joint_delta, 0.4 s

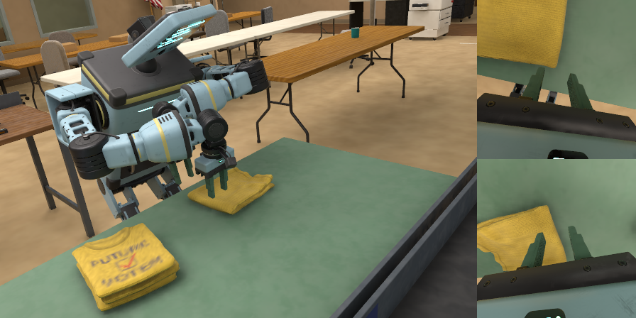R joints 117 20 -85 89 -85 95 65, 506 -55 895, -13 4 -99, 8 -100 -5, 40. L joints 130 -1 -97 108 -86 86 112, 353 -66 895, 9 7 -99, 7 -100 -7, 40. Torso joints 363. Base. Camera 1358 -672 1453, -70 58 -41, 67 74 -10

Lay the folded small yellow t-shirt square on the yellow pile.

R467489500490484458460500 L484492464484488506521500 B500500500
